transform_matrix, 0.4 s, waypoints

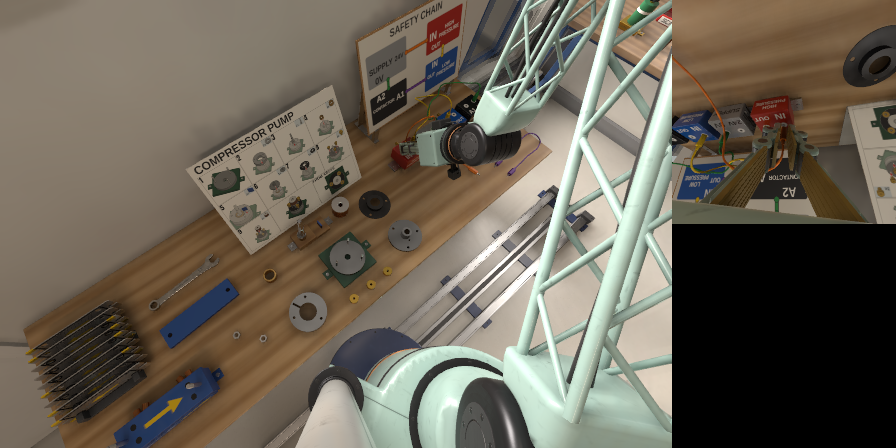R 655 274 91, 42 46 -78, -68 73 6, 12. Base. Camera 34 234 840, 37 17 -92, 41 -91 0
matrix: -0.603 -0.678 0.420 0.655 -0.506 0.732 0.456 0.274 -0.617 0.062 -0.785 0.091; gripper: 0.012
base: 0.000 0.000 0.000

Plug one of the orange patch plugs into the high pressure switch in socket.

matrix: -0.607 -0.681 0.411 0.656 -0.509 0.729 0.457 0.274 -0.611 0.069 -0.789 0.081; gripper: 0.000
